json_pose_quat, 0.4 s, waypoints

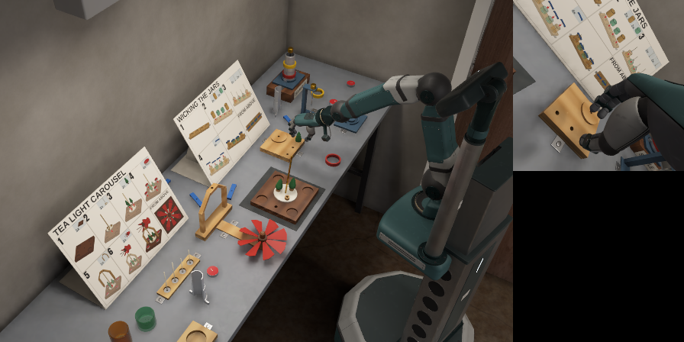R 583 102 105, 23 -10 -97, 92 35 18, 36, tips 15 21 124, 24 73 126, 7 73 126. Base. Camera -475 1312 1477, 52 -49 -70, -68 -74 1
{"arm": {"position": [0.583, 0.102, 0.105], "rotation": [0.122, 0.569, 0.813, 0.025], "gripper": 0.036, "thumb": [0.015, 0.021, 0.124], "index": [0.024, 0.073, 0.126], "middle": [0.007, 0.073, 0.126]}, "base": [0.000, 0.000, 0.000]}

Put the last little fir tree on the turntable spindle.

{"arm": {"position": [0.617, 0.064, 0.091], "rotation": [0.137, 0.553, 0.821, -0.025], "thumb": [0.015, 0.022, 0.124]}}
